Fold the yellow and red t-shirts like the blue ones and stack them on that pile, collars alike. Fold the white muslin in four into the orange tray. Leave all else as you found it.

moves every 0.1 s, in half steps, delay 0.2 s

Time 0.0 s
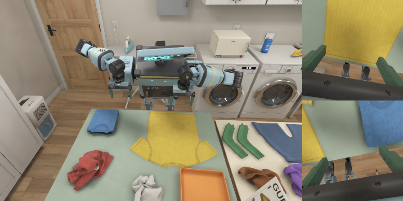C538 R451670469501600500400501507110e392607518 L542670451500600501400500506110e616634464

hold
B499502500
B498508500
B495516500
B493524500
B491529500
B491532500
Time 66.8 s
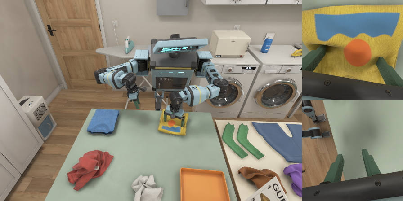C538 R474698482520598498494499400040e405665529 L534717457500600500412500548110e608660479

L501502508500480500500e504494501
L501502508500480500500
L499500507500480500500
L499502507500480500500
L501502508499480502500
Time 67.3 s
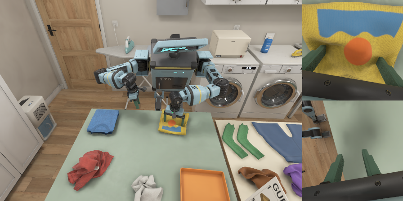C538 R474698482520598498494499400040e405665529 L534717458500600500407500536110e608659480

L501502508500480500500
L501500508500480500500
L499498507500484500500
L504482501500496500500
L508466496500510500500
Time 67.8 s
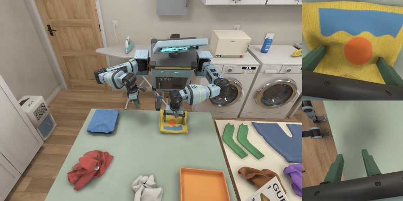C538 R474698482520598498494499400040e405665529 L534717460500600500402500519110e609659480

L511456493500518500500
L511458493502518501500e510472503
L508474493e506478502
L502490497500504500500e500496500
L500500500e500502500
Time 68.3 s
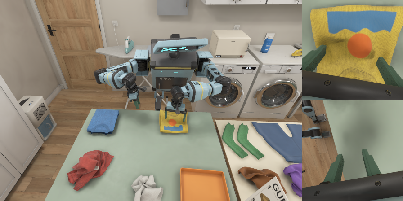C538 R474698482520598498494499400040e405665529 L536709459500600500403500526110e611655480

hold
R502502497501500498500 L500500500500502500494
R514502485503502500500 L506500495499512502500
R526502472504500498503 L514498488498524506490
R534504466504500498500e529498456 L521496486499532507500
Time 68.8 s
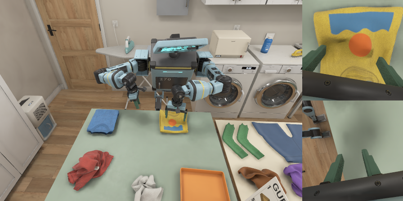C538 R474698482521598498494500400040e405665529 L537708459500600500404500528107e611654480

R536504467504500498500e526496460 L520494487499532507494
R533502467504500498500 L517494488498532506500
R533502467504500498500 L517496488498532506494
R534502466504500498500 L518494486498532506500
R533504467 L520496487499532507494
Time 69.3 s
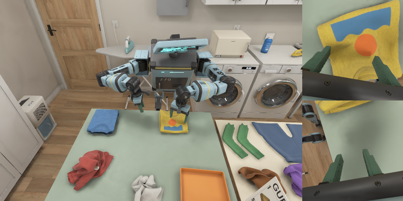C538 R482699474522597503494504400043e412665519 L541707456494600499415495553091e618655481

R533504467504502498503 L520494487498532509500
R533502467 L518494486497532508494
R534502466504500498500 L518496486498532506500e521498506
R534502466504500498505 L518496486498532506494
R533504467 L518496486498532506500
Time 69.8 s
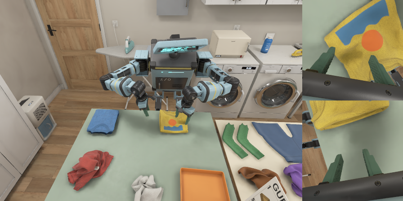C538 R492699465524597506493508401043e421666509 L546705453487599500435491576073e625657482

R533506467502500497500 L519496489499532507494
R531502466502500497500 L520494487498532506500
R533502467504500498500 L518494486498530506494
R533502467504500498500 L517496488498532506500
R533506467504500498500 L515498487499532507500
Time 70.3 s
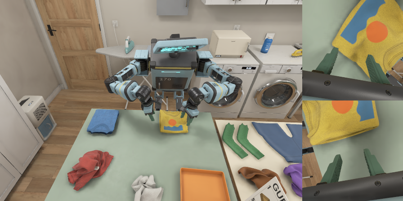C538 R501700456526596509493511401048e431666501 L551704449481598503461490592061e630658484

R532516469503500500503 L505508484504528505500
R532528472504500501500 L493520482506524505496
R530536475506500499500 L486528482509522505500
R530536475506500499500 L486528479509522505500
R530536475506500499500 L486526479509522505500
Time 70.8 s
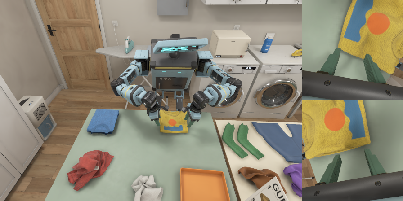C538 R510703448526595514494516401051e443667495 L553705445477597510488487598051e629662484

R528532476506500499500 L486524482509520505500
R517520485 L491516488505512504500
R505506494
hold
hold
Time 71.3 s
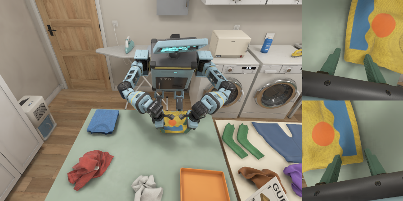C538 R517712441527594519494521402051e454670491 L550712440475594522506479597051e620666481

R502508501 L499508502
R502518501 L500518503
R502522504 L499522504
R502520504e497506500 L499520504
R500520503e497502500 L499520504e503502500
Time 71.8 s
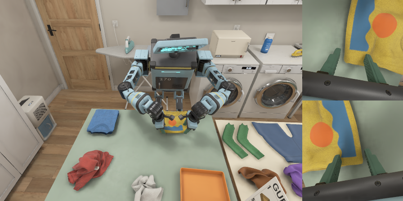C538 R517713442527594518494521402051e454671491 L550713441475594522506479598051e620667481

R500518503 L500520503
R502512501 L499512502
L499506502500502500500
hold
hold
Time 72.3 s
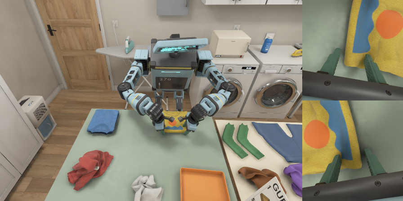C538 R517717442527595518494520402051e453672491 L550717441475594521506479598051e621668482

R501508506507500501492 L499506504506500499491
R501508508511500499484 L499506507511500499484
R503506512514500498500 L500504510513500500500
R503504512513500500490 L499502512513500500490
R503504515513500500490 L499504514511500499490
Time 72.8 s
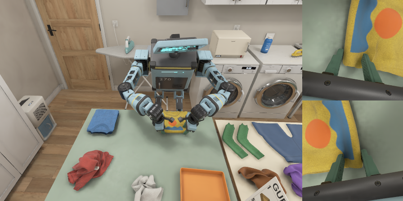C538 R517717442527594520493523403036e454672491 L550718442476594524506477597036e620668481

R503502512514500498493 L499502512511500499493
R501504511513498500500 L500502510513500500500
R503504510511498499490 L500504510511500499490
R501504508511500499500 L501504508511500499500
R499506507510502500493 L501504508511500499495
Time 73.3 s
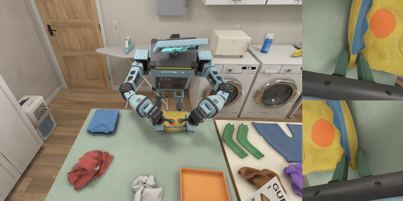C538 R518717445528591530494533406019e457673491 L550718444476591534506467594020e618669481

R501508508510500500500 L499504507508500499500
R501508508508500499500 L499504507508500499500
L501504506
R499508504
R499508504502500501507
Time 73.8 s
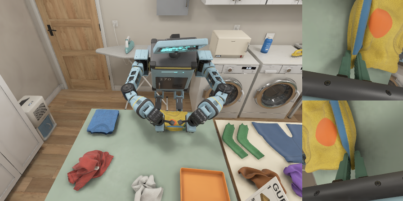C538 R518717447529588538494541409010e460674490 L550718446477588542506458591009e615670481

R499508504502500501490 L502504501500500500495
L502504501500500500495
hold
L500506500
hold
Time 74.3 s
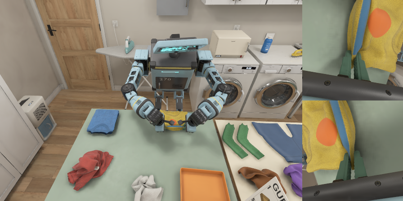C538 R518717448529587539494542410009e460674490 L550717447476587543506458590008e615671481

hold
R499494507499500502500 L500492503498500499500
R500478510 L502478507496500499500
R500466510497500500500 L501468508
R500462510496500499500 L501462508497500500500
R500464510494500501500 L501462508497500500500
R499464507 L501464508497500500500e516474502
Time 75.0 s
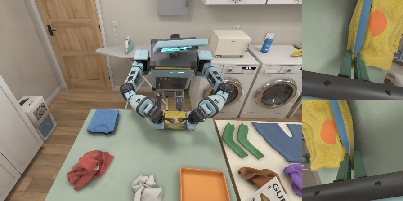C538 R518713449528588538494541409008e457673490 L550714448477588541506459591007e617669481

R501464508497500500500e489478501 L501464508497500500500e512476501
R500466510e488478503 L502466507497500500500
R499478507 L501478506
R500494503500500500500
hold
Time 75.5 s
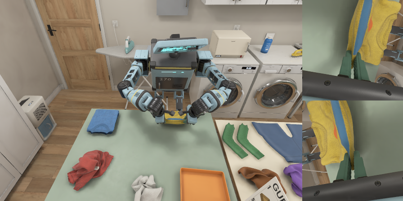C538 R518703452528590535494538408008e454668491 L550704450476589538506462592007e620664481

hold
hold
hold
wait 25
R501474506494500501500 L501474506494500501500
R500448513489500501500 L501448511489500501500
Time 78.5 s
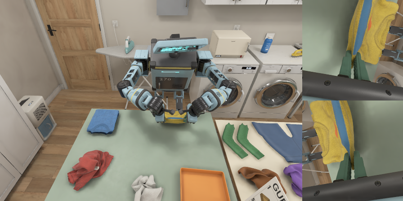C538 R518702452528590535494538408008e454667491 L550703451476589538506462592007e621663481

R501436518487502500500 L501434516486500502500
R501440518489502501500 L502438517487500500500
R501440516489500501500 L502438514489500501500e518462506
R501440516489500501500e484464508 L500438513489502501500
R500442513487500500500 L501442511487500500500
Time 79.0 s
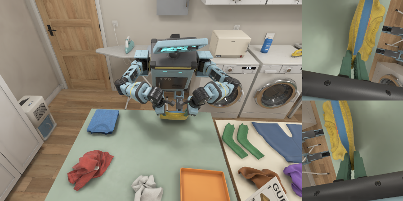C538 R518691456528592526493529405008e450662492 L551691454476592530506471595007e625657482

R501442506484500501500 L499444507484500501500
R502454504486500502500 L501454506486500502500
R500450503484500501500 L500448503486500502500
R500450503484500501500 L500450503484500501500
R500452503486500502500 L500452503484500501500
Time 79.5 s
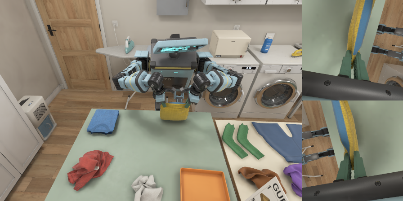C538 R518676458527595515493517402007e447653493 L551676456475595518506483598007e628648484

R500470503492500501500 L500472503
L500490500
hold
hold
hold
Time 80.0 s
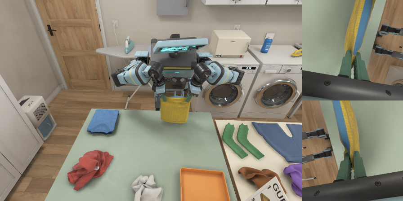C538 R518667459526596505493507400007e446648494 L551667457475596509506492600007e629643486

L500500500497500500500 B501499500
B504495500
R498500499 B509487500
B514479500
B519473500
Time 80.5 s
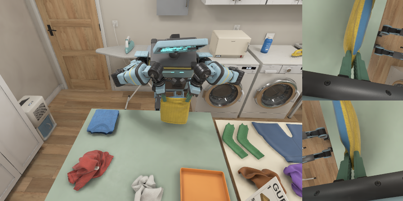C538 R518667459526596505493507400007e446648494 L550667457475596508506493600007e628643485

B522469500
B522468501
B521469501
B518473500
B514479500
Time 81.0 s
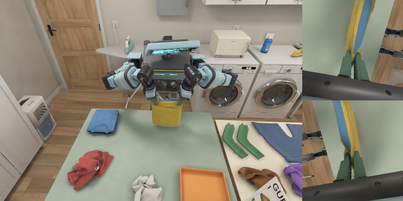C538 R503667449526596506494508401007e431648485 L535667447475596508506493600007e613643476

B509487500
R506498502499500502500
hold
R503498502
hold
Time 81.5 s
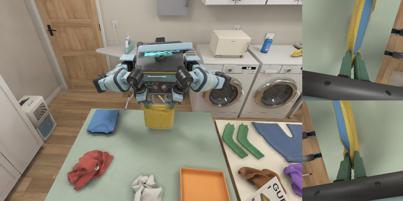C538 R492667443526596506494508400007e421648479 L525667441475596508506493600007e603643470

hold
hold
hold
hold
hold
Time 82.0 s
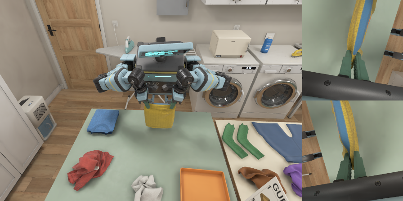C538 R493667444526596505494507400007e421648479 L525667442475596508506493600007e603643470

hold
hold
hold
hold
hold
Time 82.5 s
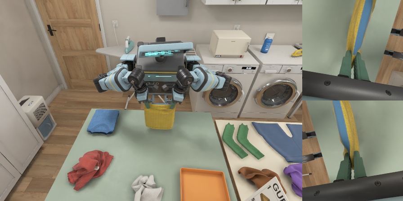C538 R493667444526596505494507400007e421648479 L526667442475596508506493600007e603643470

hold
hold
hold
hold
hold
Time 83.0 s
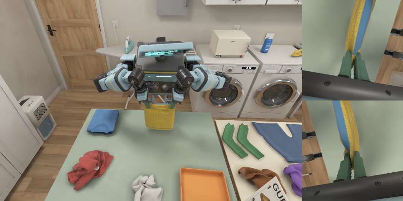C538 R493667444526596505494507400007e421648479 L526667442475596508506493600007e603643470

hold
hold
hold
hold
hold
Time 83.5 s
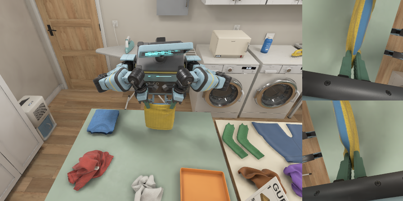C538 R493667444526596505494507400007e421648479 L526667442475596508506493600007e603643470

hold
hold
hold
hold
hold
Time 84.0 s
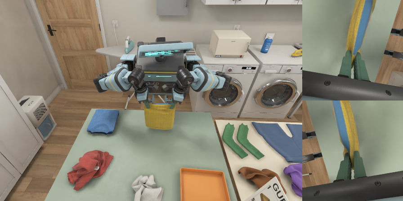C538 R493667444526596505494507400007e421648479 L526667442475596508506493600007e603643470

R487500497500490500500e495490504 L488500509500490500500
R473500492502478501500e488486509 L477500517503478500500
R467500490503474500500e494486505 L468498521503474500500
R469500491502474501500e494490505 L467500523503472500500
R471500492502472501500e496482505 L467500523503472500500
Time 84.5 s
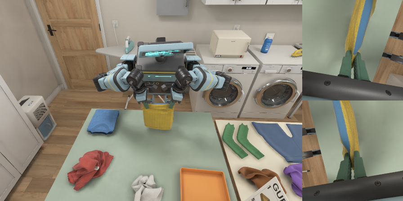C538 R490667443525596508501508400007e420647480 L523667443474596507498492600007e603642470

R473500492503472502500e497478508 L467498520503474500500
R472504491503472502500e501478506 L467502520504474501500
R473498489502472501500e504474505 L466498522503472502500
R473500492503472502500e506476505 L466500522502472501500
R475498493502472504500e508480503 L464498520502472501500
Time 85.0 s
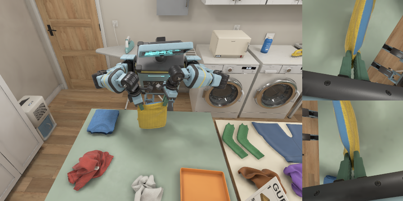C538 R483667440521596517526511404007e419642481 L514667449473596504474489596007e599639470

R476500492502472504500e510478503 L464500520504472501500
R478500493502472504500e510480503 L463500519504472501500
R479502494503472502500e510482503 L464500520503472502500
R481502495503472502500e513478503 L463500522503472502500
R482502497503472502500e513480503 L462500523503472502500
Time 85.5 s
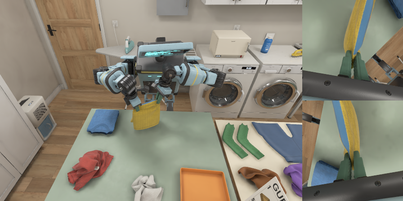C538 R476667438514596524550514414007e421636482 L504667454472596499450486586007e592636469

R481500498502472504500e514482501 L462502523503472502500
R481500498502470504500e514484501 L463500522502472504500
R484502498503470502500e516486499 L463500522502472504500
R486502499503472502500e513488500 L461500521504472505500
R484502501502472504500e512486501 L460502519505470504500
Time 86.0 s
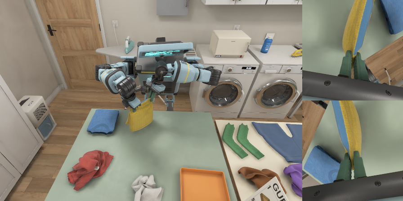C538 R471667437505596529570517431007e425631482 L494667460471596494430483570007e585633470

R484500501502470504500e512488501 L458500518502470504500
R486500502502470504500e512486501 L458500518502472504500
R486500502502472504500e510484503 L458500518502472504500
R488500503501472506500 L459500517502472504500
R488502503501470506500 L459502517502472504500
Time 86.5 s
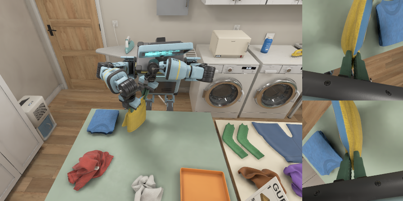C538 R467667437494595531585521452007e428628483 L483667466470595489415479548007e576628471

R489502504502470504500 L458500515501470506500
R488502506502472504500 L456500514501470506500e459480517
R488500506502472504500e499486507 L456500514501472506500e457480520
R488500506501470506500e501478511 L456500514501472506500
R492502507501472506500e500482510 L462502513501474506500
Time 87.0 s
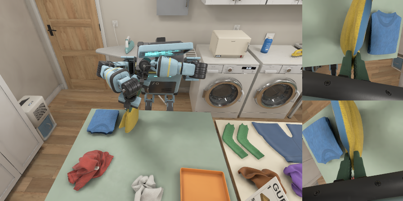C538 R464668438483594529594525476007e428627483 L472668470471594482406475524007e565624474

R508516503500482503500e504496501 L491514505500482503500
R526528500 L520528497
R535536497 L535536497
R538534497 L538536497
R541540496 L540540498502500501500
